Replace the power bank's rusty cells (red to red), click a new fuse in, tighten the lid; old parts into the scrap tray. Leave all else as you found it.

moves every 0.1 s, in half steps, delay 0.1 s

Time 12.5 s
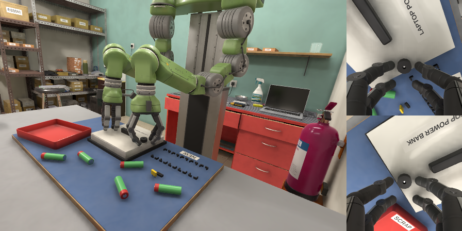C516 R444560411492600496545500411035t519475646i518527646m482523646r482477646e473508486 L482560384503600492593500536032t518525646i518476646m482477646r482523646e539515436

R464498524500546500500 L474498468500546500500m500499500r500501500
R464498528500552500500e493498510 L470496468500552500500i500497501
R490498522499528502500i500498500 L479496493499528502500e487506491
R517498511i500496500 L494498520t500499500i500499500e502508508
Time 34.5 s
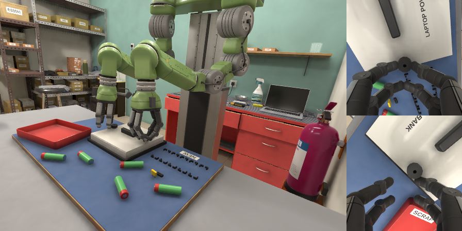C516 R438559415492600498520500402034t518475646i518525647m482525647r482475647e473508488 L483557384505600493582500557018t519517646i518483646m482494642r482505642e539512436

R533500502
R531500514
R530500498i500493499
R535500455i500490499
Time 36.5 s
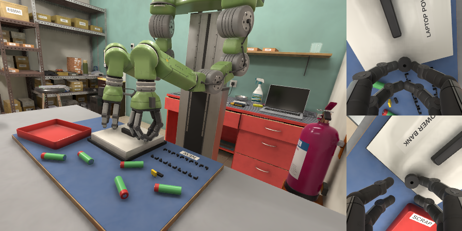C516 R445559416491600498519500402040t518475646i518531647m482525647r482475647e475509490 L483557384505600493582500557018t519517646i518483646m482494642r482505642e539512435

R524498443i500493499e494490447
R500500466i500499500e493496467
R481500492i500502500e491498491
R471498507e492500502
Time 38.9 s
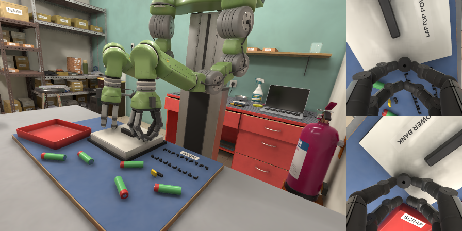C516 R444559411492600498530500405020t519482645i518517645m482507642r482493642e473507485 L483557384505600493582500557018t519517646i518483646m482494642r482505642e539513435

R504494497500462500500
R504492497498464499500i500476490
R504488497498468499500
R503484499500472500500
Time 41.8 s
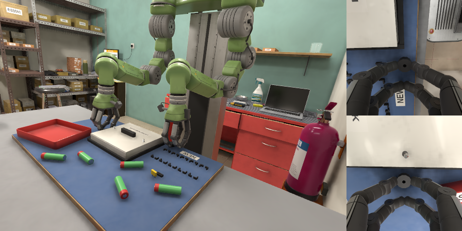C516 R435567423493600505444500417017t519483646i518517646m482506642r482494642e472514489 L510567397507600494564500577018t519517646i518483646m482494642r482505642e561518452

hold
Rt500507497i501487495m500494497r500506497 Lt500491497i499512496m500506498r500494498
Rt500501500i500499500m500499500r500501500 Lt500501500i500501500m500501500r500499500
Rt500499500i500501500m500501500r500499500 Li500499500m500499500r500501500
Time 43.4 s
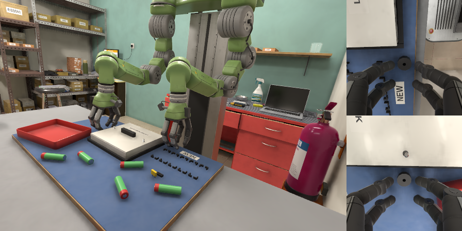C516 R435565423493600505444500417035t519475646i518526646m482524646r482476646e472514489 L510565397507600494564500577033t519525647i518476647m482477646r482523646e561517452

R487444502500496500500i500499500 L489446503500526500500
R469446504500484500500 L480450503502540501500
R442458507502466501500e490484493 L476468503502548501500e488482489
R441474509502446501500 L476486503502548501500
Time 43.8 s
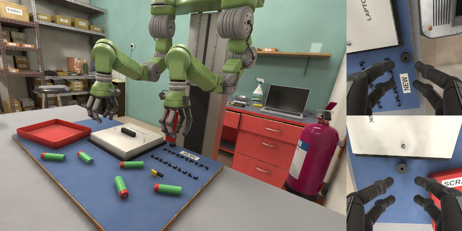C516 R432555423492600504449500414034t519475646i518525647m482525647r482475647e470510487 L508555397505600493577500564033t519525647i518476647m482477646r482524646e559514451

R460486506502430501500 L479496505500544500500
R478494504501422503500 L482498504500538500500
R484496505499420502500 L483498502502536501500
R489496503499432502500 L480498503502546501500
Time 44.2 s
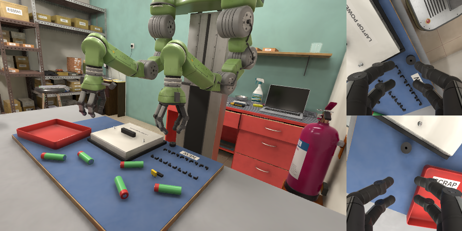C516 R422552424490600501494500400034t519475646i518525647m482525647r482475647e467508487 L502553397503600493593500536033t519525647i518476647m482477646r482524646e557513449

R494498503499456502500 L470498504502562501500
R497498501499474502500 L463500505502572501500
R499498502502480501500 L461500504503576499500
R501498503502480501500e498500499 L464498503503578499500e478494486
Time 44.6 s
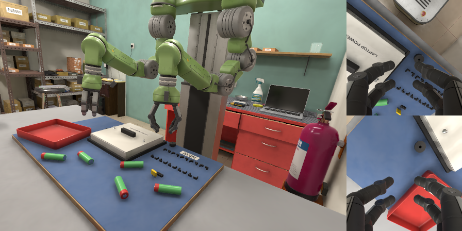C516 R420551424490599496529500404034t519475646i518525647m482525647r482475647e467508489 L497553398500600494600500500033t519525647i518476647m482477646r482524646e554515447

R499498502500480500500 L464498503502578501500
R499498502498480499500 L463498505502576501500
R501500503500478500500 L463498505501576498500
R499498502499478502500e500502500 L463498505501578498500e470496484
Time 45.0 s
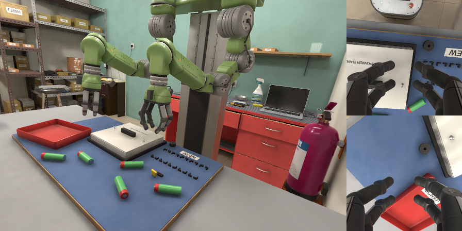C516 R420551424491599495543500410034t519475646i518525647m482525647r482475647e467508489 L489553398497600496584500446033t519525647i518476647m482477646r482524646e549515444

R499498502499476502500e500504500 L461500504501578498500e472492485
R499498502500476500500e500504500 L461498504500576500500e472492485
R499498502500476500500 L463498505500576500500
R499498502500476500500 L464498503501578498500
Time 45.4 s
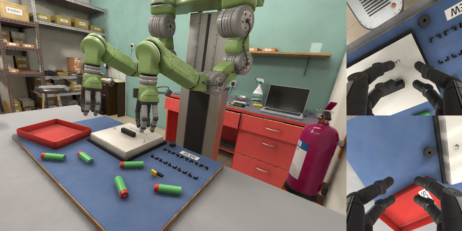C516 R419551424491599493560500420034t519475646i518525647m482525647r482475647e467508490 L479553399498600499534500406033t519525647i518476647m482477646r482524646e542514440

R499498502500476500500e498500499 L463498505501578498500e466494486
R499498502499476502500 L463498505500576500500e468494487
R499498502499474502500 L464498503498574499500e469492490
R501498503500474500500 L469498504498566499500
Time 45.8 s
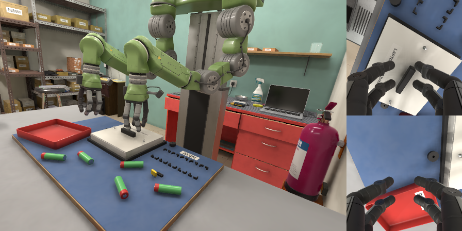C516 R419551424492599492572500431034t519475646i518525647m482525647r482475647e467508490 L472553400499600501484500401033t519525647i518476647m482477646r482524646e535513437

R499498502500474500500 L475498505500554500500
R499500502500480500500 L485500503500536500500
R502498501500490500500 L495498502
hold
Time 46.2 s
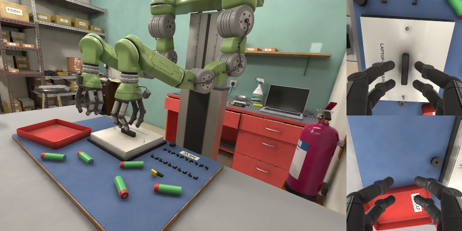C516 R418551424494599490584500446034t519475646i518525647m482525647r482475647e466508491 L465553401500600501442501418033t519525647i518476647m482477646r482524646e530512436

hold
L502498501
R502498501500494500500 L502504501
R499498502500482500500 L500514500
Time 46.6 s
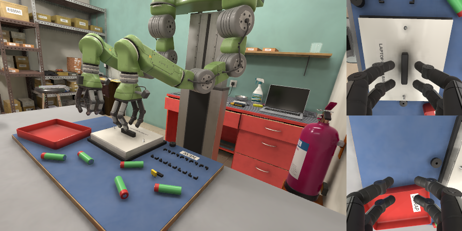C516 R418551424494599490585500448034t519475646i518525647m482525647r482475647e467508491 L465553401500600500440500420033t519525647i518476647m482477646r482524646e530512436

R499498502499474502500 L500522500
R499498502497470501500 L502526501
R499498502498470499500 L501522503
R499498502500470500500 L502514501
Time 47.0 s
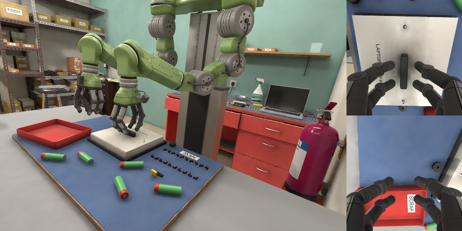C516 R418551424495599489592500461034t519475646i518525647m482525647r482475647e466507491 L465557400500600500440501420033t519525647i518476647m482477646r482524646e530514436

R502498501500478500500 L502508501
R502500501500490500500
hold
R502498501
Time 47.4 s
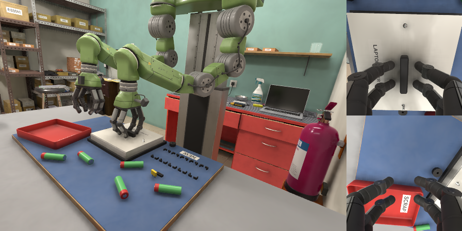C516 R418551424498599488598500478034t519475646i518525647m482525647r482475647e466506491 L465560401500600500440500420033t519525647i518476647m482477646r482524646e530515436

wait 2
Lt500497500i500503500m500502500r500498500
Lt500491500i500509500m500508500r500492500
Lt500487500i500512500m500511500r500489500
Lt500489500i500511500m500511500r500489500
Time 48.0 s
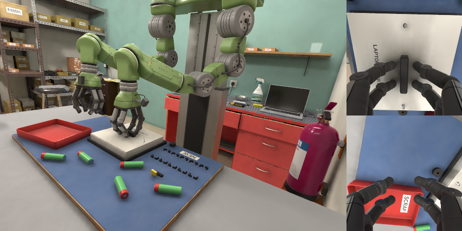C516 R418551424498599488598500478034t519475646i518525647m482525647r482475647e466506491 L465560401500600500440500420023t519519647i518481647m482480646r482520646e531515436

Lt500494498i500509497m500508498r500492498
Lt500487494i500520491m500518492r500482492
R502498501500498500500 Lt500480489i500530483m500528484r500473485
R502498501500486500500 Lt500478489i500530483m500529484r500471484
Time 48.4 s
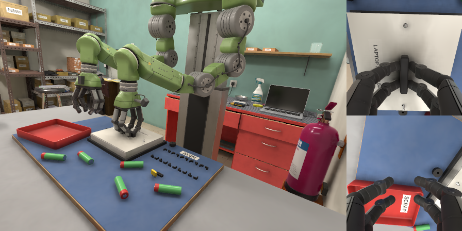C516 R418551424498599488598500478034t519475646i518525647m482525647r482475647e466506491 L465560401500600500440500420009t519512646i518488646m482487646r482512646e531515436

R501498503499474502500 Lt500479489
R499498502499470502500 L504494502
R499498502500468500500 L504492502
R500498500500468500500 L502488501
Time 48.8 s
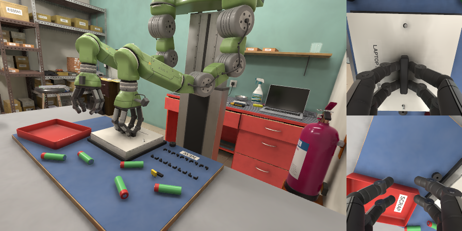C516 R417551424499599488600500497034t519475646i518525647m482525647r482475647e465506491 L465560401500600500440500420008t519512646i518488646m482488645r482512645e531515436

R500498500498468499500 L502482501
R501498503498466499500 L502478501
R501498503499466502500 L502476501
R500498500499466502500 L502474501
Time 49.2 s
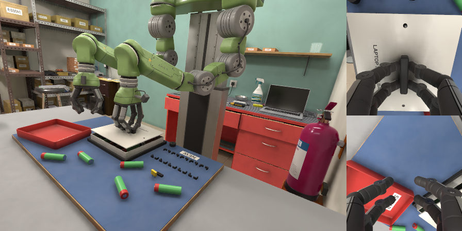C516 R417550424503599487598500522034t519475646i518525647m482525647r482475647e464504490 L465556401500600500440500420008t519512646i518488646m482488645r482512645e530514436

R500498500500468500500 L502476501
R502498501500480500500 L502486501
L502494501
hold
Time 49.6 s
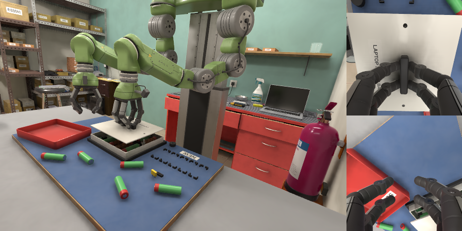C516 R417550424505599488592500539034t519475646i518525647m482525647r482475647e463503490 L465553401500600500440500420008t519512646i518488646m482488645r482512645e530512436

hold
R501498503500486500500t500502500i500497500m500497500r500503500 L528498481
R499498502500470500500t500504500i500495500m500495500r500505500e496498495 L558498461e534498496
R500498500500464500500i500495500 L579498447
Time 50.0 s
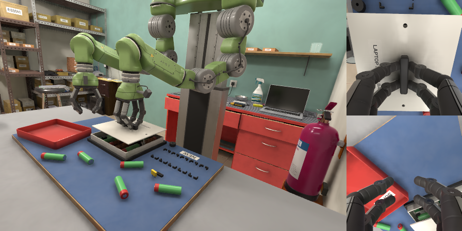C516 R417551424506599488589500546032t519476646i518524647m482524647r482476647e463502489 L468552398500600500440500420008t519512646i518488646m482488645r482512645e531512435

R500498500498466499500t500504501i500495500m500495500r500505500 L587498440
R502500501498472499500t500504501i500496500 L591500437
R506498501500478500500t500502500i500495499m500495499r500505499 L591498437
R532498499498482499500t500510497i500484495m500485495r500515495 L591498437
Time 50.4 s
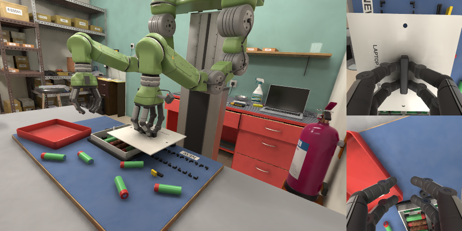C516 R417551424509599489576500565021t519481647i518518647m482518647r482482647e461501488 L487552385500600501440500420008t519512646i518488646m482488645r482512645e540512434

R564500498496486495500t500501500i500499500m500499500r500501500 L591498437
R587502499492488493500i500503501m500503501r500497501 L591498437
R597504498492488493500 L590498439
R599504497493488492500e536528526 L591498437
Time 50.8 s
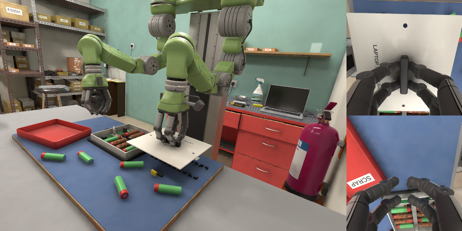C516 R431551424514598487568500573015t519483647i518515646m482515646r482485646e467503492 L506552371499600501440500420008t519512646i518488646m482488645r482512645e547514432

R598506496494488490500 L588498438
R592512490494488490500 L586498437
R584516484495490493500 L587496436
R568524480 L588498438
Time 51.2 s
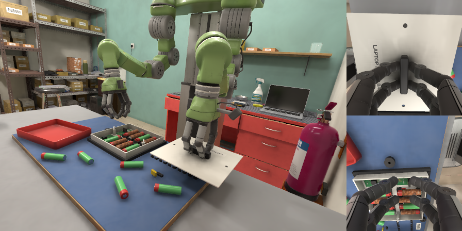C516 R452553422520597484562500579018t519483647i518517647m482517646r482483646e474508498 L525552357500600501440500420008t519512646i518488646m482488645r482512645e550515426

R550524479499498497500 L590498439
R525514486e501510494 L588498438498502499500e523472462
L585498439
R499500502 L578506444
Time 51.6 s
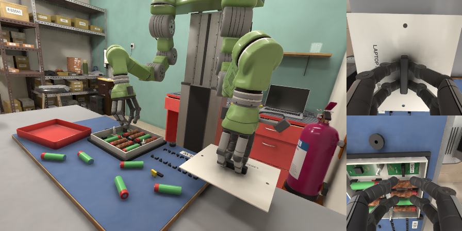C516 R461557418522596484560500580018t519483647i518517647m482517646r482483646e476511498 L544553343499600501439501421008t519512646i518488646m482488645r482512645e555512417

L568522455
L543548471
L518570487
L503568499
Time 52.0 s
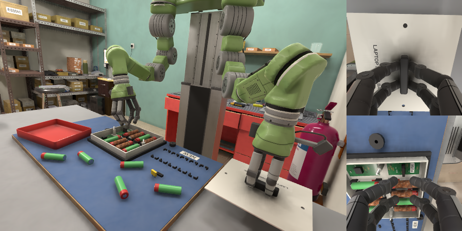C516 R461557418522596484560500580018t519483647i518517647m482517646r482483646e476511498 L557561335499600501439501421008t519512646i518488646m482488645r482512645e560512410

L497552501e499526506
L496530503e498518504
Re500496500 L496512503e499510502
hold
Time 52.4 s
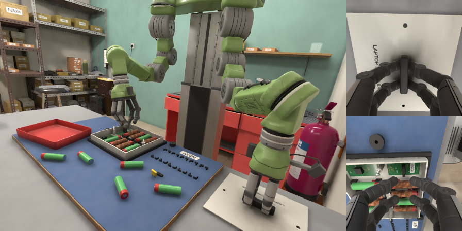C516 R460557418522596484560500580018t519483647i518517647m482517646r482483646e476512498 L557571334500600501439501421008t519512646i518488646m482488645r482512645e560517411

L498500504
hold
hold
hold
hold
